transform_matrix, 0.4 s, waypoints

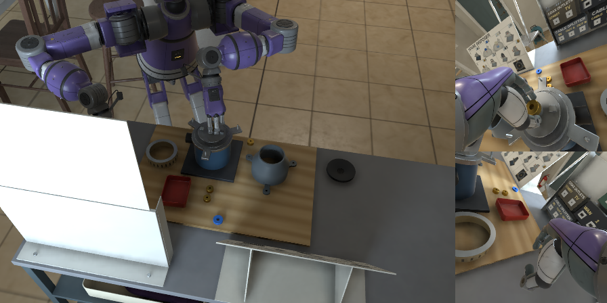R 443 -327 97, 0 0 -100, 98 18 0, 20, tips 17 22 106, 17 71 107, 6 43 74, -10 40 66. L 502 -27 182, 0 0 -100, -98 17 0, 32, tips 15 -23 124, 23 -70 125, 6 -71 125, -10 -40 66. Base. Camera 1389 -337 1148, -60 25 -76, 38 93 1
right matrix: -0.176 0.984 0.002 0.443 0.984 0.176 0.000 -0.327 0.000 0.002 -1.000 0.097; gripper: 0.020; thumb: 0.017 0.022 0.106; index: 0.017 0.071 0.107; middle: 0.006 0.043 0.074; ring: -0.010 0.040 0.066
left matrix: -0.173 -0.985 0.000 0.502 -0.985 0.173 0.001 -0.027 -0.001 0.000 -1.000 0.182; gripper: 0.032; thumb: 0.015 -0.023 0.124; index: 0.023 -0.070 0.125; middle: 0.006 -0.071 0.125; ring: -0.010 -0.040 0.066
base: 0.000 0.000 0.000

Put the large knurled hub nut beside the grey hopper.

right matrix: -0.176 0.984 0.001 0.443 0.984 0.176 0.000 -0.327 0.000 0.001 -1.000 0.097; gripper: 0.021
left matrix: -0.173 -0.985 0.000 0.502 -0.985 0.174 0.000 -0.026 0.000 0.000 -1.000 0.182; gripper: 0.023; thumb: 0.015 -0.027 0.124; index: 0.023 -0.066 0.125; middle: 0.006 -0.065 0.125; ring: -0.010 -0.040 0.065
